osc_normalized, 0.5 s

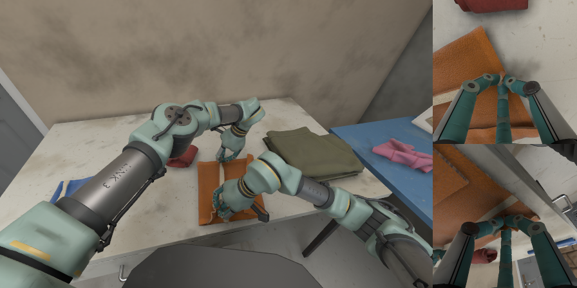R 403 25 813, 9 44 -89, -50 80 34, 5, tips 0 -11 147, 10 3 147, -8 7 146. L 614 37 813, 3 34 -94, 95 27 13, 0, tips 0 2 147, 8 -11 148, -3 -6 147. Base. Head 6 42. Camera 110 8 1345, 74 8 -67, 10 -99 0

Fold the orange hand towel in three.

[0.007, -0.076, -0.005, -0.138, 0.050, -0.005, 0.27, 0.000, -0.246, 0.070, 0.258, 0.156, 0.110, -0.252, 0.141, 0.104, 0.019, -0.040, -0.004, -0.071, -0.043, -0.008, 0.28, 0.000, 0.270, 0.070, 0.255, -0.141, 0.111, -0.278, -0.155, 0.117, 0.000, 0.000, 0.000, 0.000, 0.000]
